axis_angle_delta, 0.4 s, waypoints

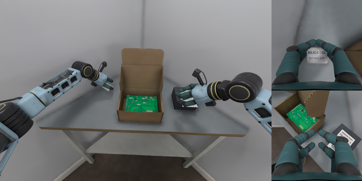R 496 -173 187, 46 48 -74, 72 -70 0, 8, tips 19 -12 131, 19 12 131, -19 12 131, -19 -12 131. L 676 197 72, 48 -31 -82, -54 -84 0, 0, tips 19 5 131, 19 -8 130, -19 -35 131, -19 37 131. Base. Head 3 47. Camera 133 4 600, 68 4 -73, 5 -100 0

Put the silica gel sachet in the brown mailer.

right position: 0.1 0.0 0.0; rotation: -0.79 0.41 -0.46 0.1; gripper: 0.8; thumb: 0.0 -0.1 0.0; index: 0.0 0.0 0.0; middle: 0.0 0.0 0.0; ring: 0.0 0.0 0.0
left position: -3.5 1.4 4.7; rotation: -0.46 0.71 -0.53 0.3; thumb: 0.0 -0.2 -0.1; index: 0.0 0.4 -0.2; middle: 0.0 0.4 0.0; ring: 0.0 -0.4 0.0
base: 0.0 0.0 0.0
